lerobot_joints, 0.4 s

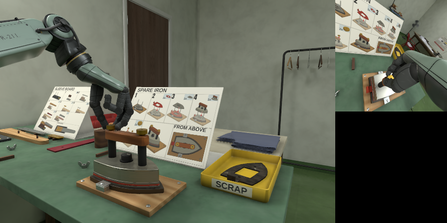R joints -3 10 101 -29 -87 47, 620 -53 1005, 1 -1 -100, 66 -75 1, 12, tips 28 41 148, 31 69 149, 7 74 150, -13 52 68. Torso joints 823. Base. Camera 165 -450 1108, 89 44 -12, 44 -90 0
{"j1.pos": -3.5, "j2.pos": 10.4, "j3.pos": 101.2, "j4.pos": -28.6, "j5.pos": -86.6, "j6.pos": 47.2, "grip.pos": 10, "thumb_x.pos": 28.2, "thumb_y.pos": 40.6, "thumb_z.pos": 148.0, "index_x.pos": 31.3, "index_y.pos": 68.7, "index_z.pos": 149.2, "middle_x.pos": 7.4, "middle_y.pos": 74.1, "middle_z.pos": 150.0, "ring_x.pos": -13.3, "ring_y.pos": 51.6, "ring_z.pos": 67.6, "t1.pos": 822.6, "forward.pos": 0.0, "left.pos": 0.0, "turn_left.pos": 0.0}

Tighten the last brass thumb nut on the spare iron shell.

{"j1.pos": -3.2, "j2.pos": 10.2, "j3.pos": 101.6, "j4.pos": -28.6, "j5.pos": -87.0, "j6.pos": 47.1, "grip.pos": 13, "thumb_x.pos": 27.7, "thumb_y.pos": 38.8, "thumb_z.pos": 147.8, "index_x.pos": 30.5, "index_y.pos": 70.5, "index_z.pos": 149.4, "middle_x.pos": 6.9, "middle_y.pos": 76.2, "middle_z.pos": 150.2, "ring_x.pos": -13.3, "ring_y.pos": 51.7, "ring_z.pos": 67.7, "t1.pos": 822.6, "forward.pos": 0.0, "left.pos": 0.0, "turn_left.pos": 0.0}
